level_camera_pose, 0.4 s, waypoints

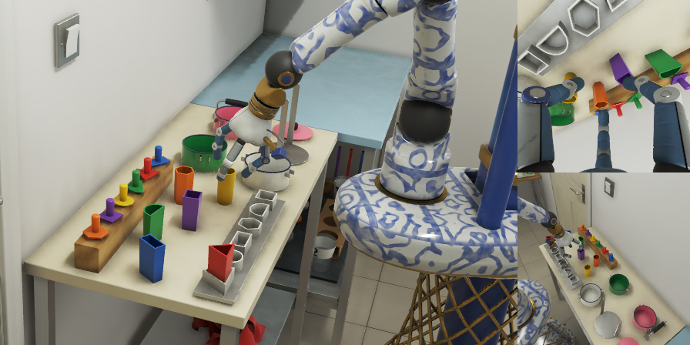R 12 741 1508, -35 93 13, -92 -31 -23, 62, tips 0 -39 146, 34 19 147, -34 19 147. Base. Camera 885, 4 44 90, 99 -10 0
R503685627465593513408469477062t500500500i500500500m500500500 B500500500

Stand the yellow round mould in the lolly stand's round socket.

R503691656464591518411472465062
